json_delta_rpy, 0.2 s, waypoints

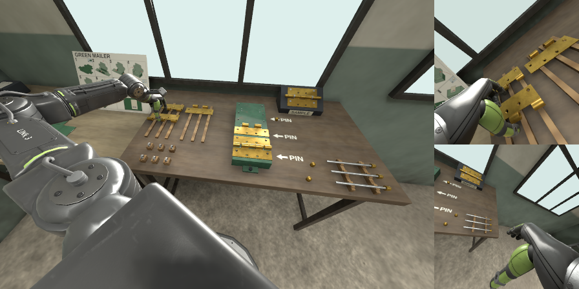R 395 -313 1118, 0 0 -100, 100 0 0, 96, tips 15 -12 123, 21 106 124, 4 106 125, -13 107 122, -28 104 102. L 384 622 860, -2 -2 -100, -87 -50 2, 49, tips 16 -3 125, 15 -91 126, 6 -44 74, -10 -40 66, -22 -39 60. Base. Head 37 50. Camera 81 47 1318, 51 39 -77, 60 -80 0

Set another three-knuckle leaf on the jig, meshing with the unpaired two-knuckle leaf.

{"right": {"position": {"x": 0.1, "y": 0.0, "z": 0.0}, "rotation": {"roll": 0.1, "pitch": 0.1, "yaw": 0.0}}, "left": {"position": {"x": 0.1, "y": 0.7, "z": -20.2}, "rotation": {"roll": 0.0, "pitch": -0.1, "yaw": -0.3}, "index": {"index_x": 0.0, "index_y": 0.1, "index_z": 0.0}, "middle": {"middle_x": 0.0, "middle_y": 0.0, "middle_z": -0.6}, "ring": {"ring_x": -0.1, "ring_y": 0.2, "ring_z": -0.3}, "little": {"little_x": 0.2, "little_y": 0.0, "little_z": 0.1}}, "base": {"forward": -0.1, "left": 0.0, "turn_left": 0.0}}
